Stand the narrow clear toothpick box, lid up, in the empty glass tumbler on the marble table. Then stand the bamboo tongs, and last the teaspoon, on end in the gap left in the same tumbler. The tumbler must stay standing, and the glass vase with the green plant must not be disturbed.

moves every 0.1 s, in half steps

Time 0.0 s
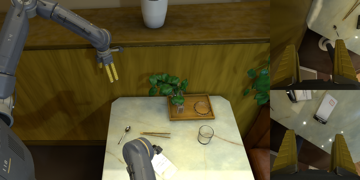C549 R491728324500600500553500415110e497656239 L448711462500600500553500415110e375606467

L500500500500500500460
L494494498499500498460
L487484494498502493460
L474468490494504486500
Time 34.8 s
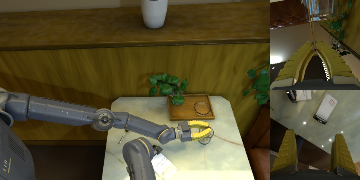C549 R491728324500600500553500415110e497656239 L580753393600495508492496600008e446713386

hold
hold
hold
L500500500500500500510
L500500500500500500506
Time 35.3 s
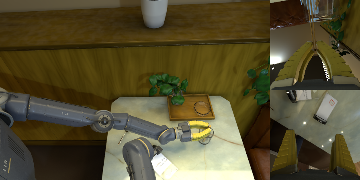C549 R491728324500600500553500415110e497656239 L580753393599495509491496600008e446714385

hold
hold
hold
hold
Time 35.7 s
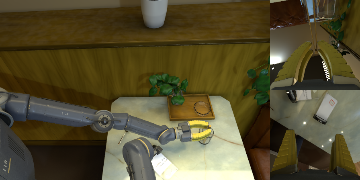C549 R491728324500600500553500415110e497656239 L580753393599495509491496600014e446714385

L500500500500500500504
hold
hold
hold
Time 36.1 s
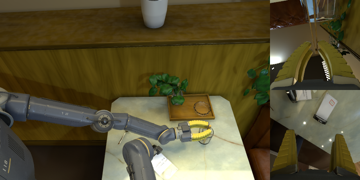C549 R491728324500600500553500415110e497656239 L580753393599495509491496600019e446714385

L500500500500500500523
hold
hold
hold
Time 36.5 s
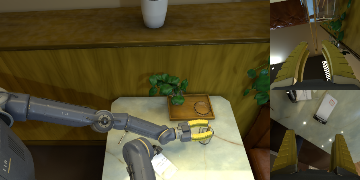C549 R491728324500600500553500415110e497656239 L580753393599495509491496600043e446714385

hold
hold
hold
hold
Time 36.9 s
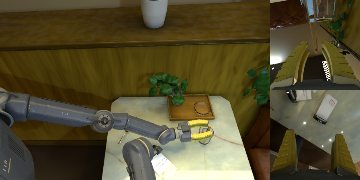C549 R491728324500600500553500415110e497656239 L580753393599495509491496600043e446714385

hold
L490506499499500502500e500486556
L480500498
L475486501
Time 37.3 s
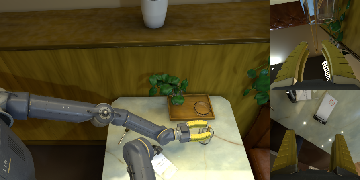C549 R491728324500600500553500415110e497656239 L578754393599495510490496599043e446711395

L459490496498500499500
L445494496495496503500
L435496500494492505500
L438502498491486508500
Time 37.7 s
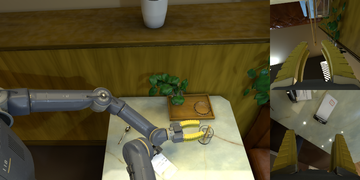C549 R491728324500600500553500415110e497656239 L567752392599498513487499599043e442708415

L441512501486478512500
L444518504480472517500
L444518504480470517500e482518518
L441518508480472519500e481518515
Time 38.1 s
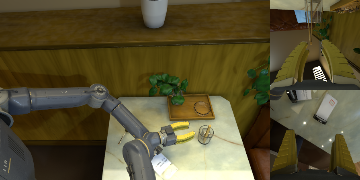C549 R491728324500600500553500415110e497656239 L556754393596510528471507595043e437711422

L439520509479472521500e478520518
L435520514481474523500
L433520514481476523500
L432520519480478525500
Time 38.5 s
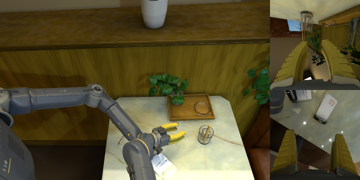C549 R491728324500600500553500415110e497656239 L541758395584532544450515585043e431715426

L430522519481480528500
L429520523481480528500
L427520522479480529500e472514525
L427520526479482529500e473508527
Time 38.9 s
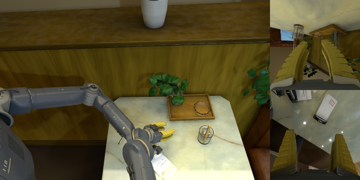C549 R491728324500600500553500415110e497656239 L528761399571551548438515577043e425719432

L427520526478484531500
L425522528478484531500
L425522528478486531500
L423522527478486531500
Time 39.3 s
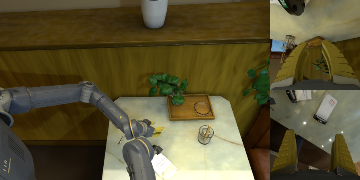C549 R491728324500600500553500415110e497656239 L510766405550575544426511566043e418720439

L424522530476486531500
L425526528476488531500
L422526529474488530500
L422528529472488529500
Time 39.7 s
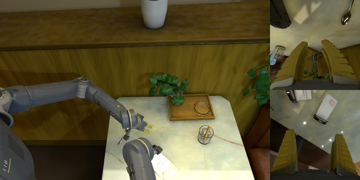C549 R491728324500600500553500415110e497656239 L494770411530590533419506559043e410720447

L424530532471490527500
L424532532469490526500
L423532534469492526500
L428536531470492522500
